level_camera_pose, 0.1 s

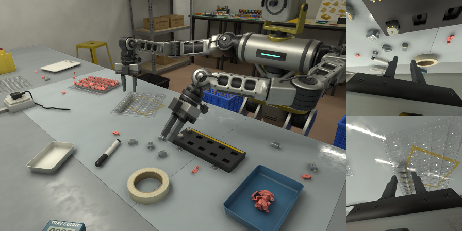R -218 427 1051, -4 98 -17, 98 0 -21, 39. L -24 415 629, -54 76 -35, 42 -12 -90, 34. Base. Camera 486, -1 48 88, 100 2 0
R446607513496598483598500479039 L494604407446576465542488410034 B500500500

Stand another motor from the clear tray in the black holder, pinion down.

R445609514496599483598500478039 L493608406446577466552499415034
